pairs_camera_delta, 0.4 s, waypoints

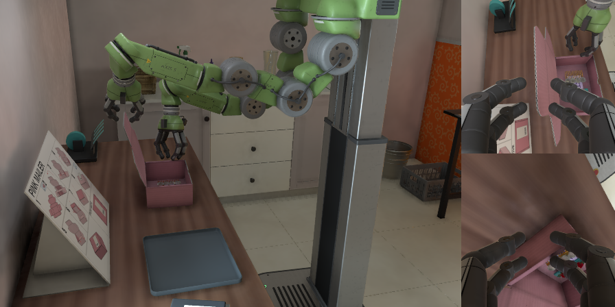R -220 8 1611, -3 99 11, 88 8 -47, 30, tips 18 -23 146, 18 23 146, -18 23 146, -18 -23 146. L -319 -120 1320, -19 55 82, 98 7 18, 30, tips 19 23 147, 18 -23 147, -18 -22 147, -18 23 147. Base. Camera 1475, 2 -93 -36

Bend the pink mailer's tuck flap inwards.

R: position x=+2 y=+5 z=+2 rotation rx=+0.1 ry=+0.2 rz=+0.2 grip=+1 thumb thumb_x=+0 thumb_y=+0 thumb_z=+0 index index_x=+0 index_y=+0 index_z=+0 middle middle_x=+0 middle_y=+0 middle_z=+0 ring ring_x=+0 ring_y=+0 ring_z=+0 | L: position x=-13 y=-1 z=+2 rotation rx=+5.1 ry=-1.0 rz=-4.9 grip=+1 thumb thumb_x=+0 thumb_y=+0 thumb_z=+0 middle middle_x=+0 middle_y=+0 middle_z=+0 ring ring_x=+0 ring_y=+0 ring_z=+0
